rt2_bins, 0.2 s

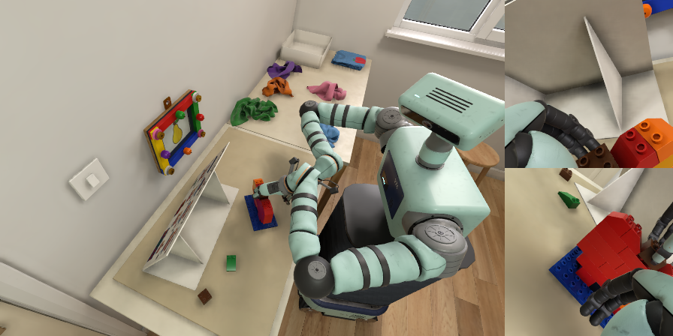R 399 -17 70, 0 1 -100, 92 39 0, 42, tips 13 12 104, 18 66 105, 3 66 105. L 524 16 134, 14 -32 -94, -92 -38 0, 26, tips 13 -20 104, 18 -59 105, 3 -59 105. Base. Camera 539 528 868, 4 -65 -76, -99 -14 6

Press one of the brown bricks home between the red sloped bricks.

0 128 128 128 128 128 128 123 128 128 128 128 128 128 128 128 128 127 128 126 128 128 128 218 128 128 128 128 128 128 128 128 128 128 128 128
